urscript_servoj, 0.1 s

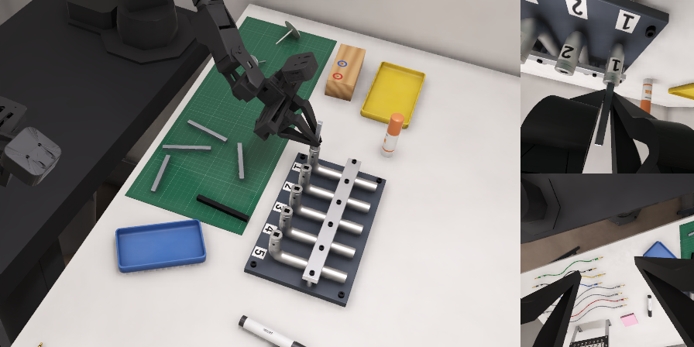R joints 49 -8 89 1 101 50, 259 -233 260, -3 -1 -100, 1 100 -1, 66. L joints 39 19 103 -73 35 98, 544 223 94, 81 5 -58, -6 100 0, 7. Camera 732 -597 899, -22 64 -74, 91 40 7
servoj([0.8633, -0.1368, 1.5469, 0.0152, 1.7574, 0.8717]) # right
rq_move(0) # right
servoj([0.6791, 0.3382, 1.8001, -1.2800, 0.6089, 1.7047]) # left
rq_move(229) # left

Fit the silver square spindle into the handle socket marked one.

servoj([0.6796, 0.3414, 1.8020, -1.2939, 0.6076, 1.7136]) # left
rq_move(255) # left
